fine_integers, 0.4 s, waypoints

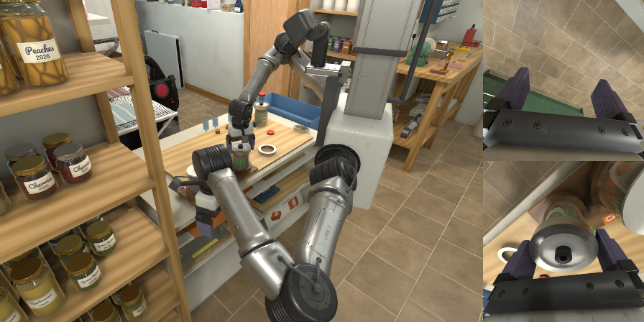R 434 -39 132, 0 0 -100, 73 68 0, 88. L 299 449 223, 0 0 -100, 0 -100 0, 94. Base. Camera 33 917 756, 32 -77 -56, -92 -38 0
43377,-3942,13214,-12476,-28825,-55,8762,29899,44879,22278,31414,9,-8,9400,0,0,0

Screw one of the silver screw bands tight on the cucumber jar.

43446,-4062,13111,-19300,-24810,38,9400,29923,44864,22310,31413,9,0,9400,-3,6,-3
